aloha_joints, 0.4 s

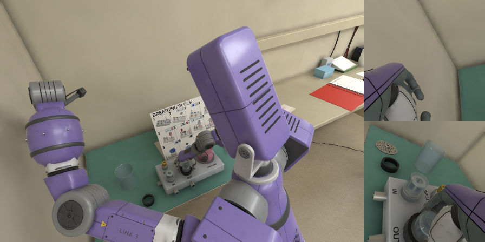R joints 26 59 -41 127 37 -60 31, 365 -183 77, -2 -1 -100, 90 43 -2, 51, tips 15 15 124, 24 81 126, 6 81 125, -11 42 56. L joints 104 24 -46 66 51 -101 26, 598 176 485, 0 0 -100, -100 1 0, 12, tips 17 -28 106, 17 -66 108, 6 -43 74, -10 -41 66. Torso joints 531. Base. Camera -41 357 910, 48 -63 -61, -82 -56 -7
[1.823, 0.417, -0.809, 1.150, 0.895, -1.759, 0.462, 0.13, 0.017, -0.028, 0.106, 0.017, -0.066, 0.108, 0.006, -0.043, 0.074, -0.010, -0.041, 0.066, 0.458, 1.037, -0.720, 2.214, 0.640, -1.047, 0.539, 0.53, 0.015, 0.015, 0.124, 0.024, 0.081, 0.126, 0.006, 0.081, 0.125, -0.011, 0.042, 0.056, 0.531, 0.000, 0.000, 0.000]

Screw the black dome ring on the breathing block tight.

[1.823, 0.417, -0.809, 1.151, 0.894, -1.759, 0.462, 0.13, 0.017, -0.027, 0.106, 0.018, -0.066, 0.108, 0.006, -0.043, 0.074, -0.010, -0.040, 0.065, 0.400, 0.696, -0.688, 2.268, 0.105, -1.705, 1.206, 0.38, 0.016, 0.025, 0.123, 0.023, 0.074, 0.125, 0.006, 0.074, 0.124, -0.011, 0.042, 0.056, 0.531, 0.000, 0.000, 0.000]
